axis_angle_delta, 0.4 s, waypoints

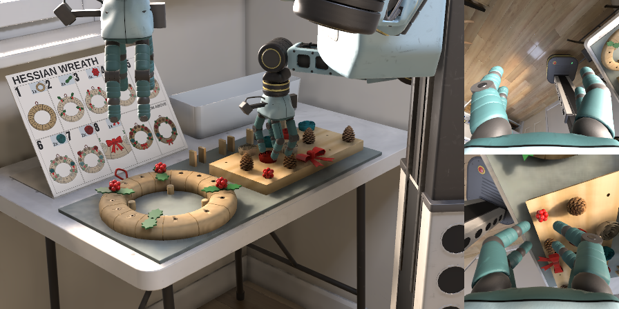R 167 -340 103, 0 0 -100, 46 -89 0, 33, tips 19 -25 131, 19 25 131, -19 25 131, -19 -24 131. L 428 307 442, 0 0 -100, 0 -100 0, 112, tips 19 66 131, 19 -66 131, -19 -66 131, -19 66 131. Base. Camera 341 1298 754, -4 -93 -37, -100 5 -1

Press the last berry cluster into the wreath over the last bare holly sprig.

right position: -0.1 -0.1 -2.2; gripper: 3.3; thumb: 0.0 0.0 0.0; index: 0.0 0.0 0.0; middle: 0.0 0.0 0.0; ring: 0.0 0.0 0.0
left position: 0.0 0.0 0.0
base: 0.0 0.0 0.0
